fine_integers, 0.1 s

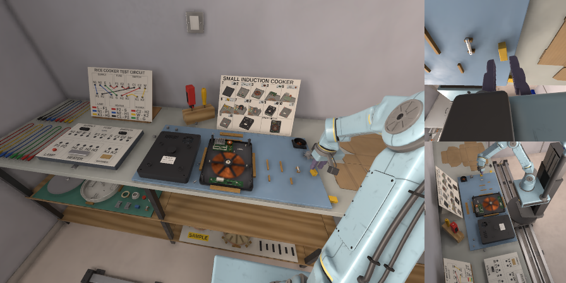R 525 -152 63, -1 1 -100, 24 -97 -1, 23. Base. Camera 23 198 597, 74 12 -67, 16 -99 0
52501,-15240,6301,-31109,-3746,80,2287,0,0,0

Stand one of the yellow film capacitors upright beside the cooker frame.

52549,-15536,5501,-31140,-3475,79,2288,1,-1,0
